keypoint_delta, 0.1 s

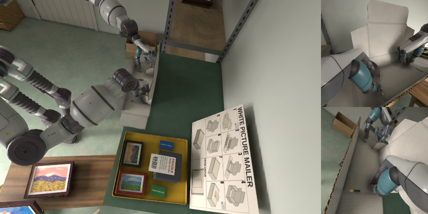R -1 820 538, 19 96 -18, 53 6 85, 0, tips 21 39 153, 26 57 151, 8 57 79. L 0 798 749, 6 81 -59, -91 28 29, 33, tips 21 -21 153, 21 -94 155, 9 -54 93. Base. Camera 1692, 11 86 50, 99 -12 0

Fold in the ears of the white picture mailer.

R500521496498502502498502502t502515496i501497499m500499499 L498507485518497493508494499t500500500i500500500m500500500 B500500500
